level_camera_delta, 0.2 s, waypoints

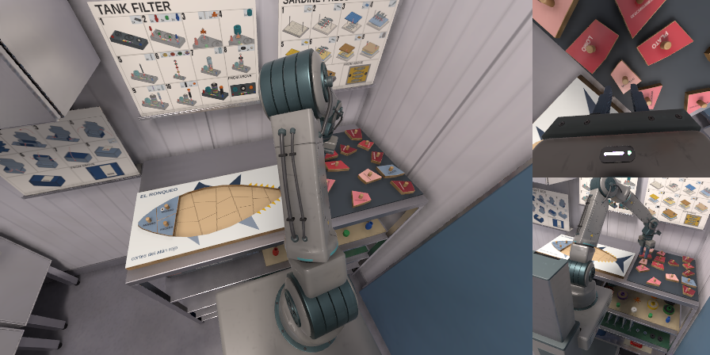R 190 568 582, 0 100 0, 94 0 -35, 33. Base. Head -17 49. Camera 641, 0 75 66, 100 0 0

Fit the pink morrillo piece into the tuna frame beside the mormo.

R510507505500500500500 B500500500 E498499
